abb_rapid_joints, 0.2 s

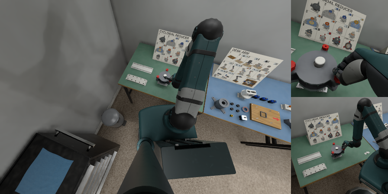R joints 17 51 137 -50 31, 467 -94 124, 24 25 -94, 75 -67 1, 0, tips 26 53 117, 19 56 123, 3 63 124. Torso joints 801. Base. Camera -1 170 926, 36 -2 -93, -7 -100 0
MoveAbsJ [17.4,50.7,137.1,-49.8,31.2], vmax, fine, tool0;
g_MoveTo 0.0;
Set_thumb [26.4,52.7,116.7];
Set_index [19.4,56.5,123.4];
Set_middle [3.2,62.9,123.6];
Set_torso [800.9];
Set_base [0.0,0.0,0.0];

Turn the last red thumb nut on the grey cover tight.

MoveAbsJ [17.6,50.5,138.1,-50.1,31.5], vmax, fine, tool0;
g_MoveTo 0.3;
Set_thumb [19.1,42.6,120.2];
Set_index [20.3,56.0,122.4];
Set_middle [4.2,62.3,123.6];
Set_base [-0.1,0.0,0.0];
